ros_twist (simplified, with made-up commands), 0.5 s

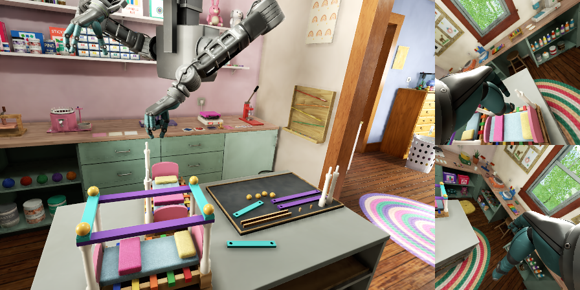R 544 49 517, 0 0 -100, 100 0 0, 96, tips 15 -12 123, 21 106 124, 4 106 125, -13 107 122. L 485 317 258, 3 0 -100, -93 38 -3, 9, tips 15 -30 125, 15 -64 125, 6 -44 71, -10 -40 65. Base. Camera 1006 908 507, -79 -51 -34, -56 82 6

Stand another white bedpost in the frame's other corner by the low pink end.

right_twist: {linear: {x: 0.000, y: 0.000, z: 0.000}, angular: {x: 0.00, y: 0.00, z: 0.00}}
right_gripper: {position: 0.096}
right_thumb: {thumb_x: 0.000, thumb_y: 0.000, thumb_z: 0.000}
right_index: {index_x: 0.000, index_y: 0.000, index_z: 0.000}
right_middle: {middle_x: 0.000, middle_y: 0.000, middle_z: 0.000}
right_ring: {ring_x: 0.000, ring_y: 0.000, ring_z: 0.000}
left_twist: {linear: {x: -0.135, y: 0.190, z: 0.012}, angular: {x: -0.02, y: 0.02, z: 0.24}}
left_gripper: {position: 0.009}
left_thumb: {thumb_x: 0.000, thumb_y: 0.000, thumb_z: 0.000}
left_index: {index_x: 0.000, index_y: 0.000, index_z: 0.000}
left_middle: {middle_x: 0.001, middle_y: 0.002, middle_z: 0.007}
left_ring: {ring_x: 0.000, ring_y: 0.000, ring_z: 0.000}
cmd_vel: {linear: {x: 0.000, y: 0.000}, angular: {z: 0.000}}
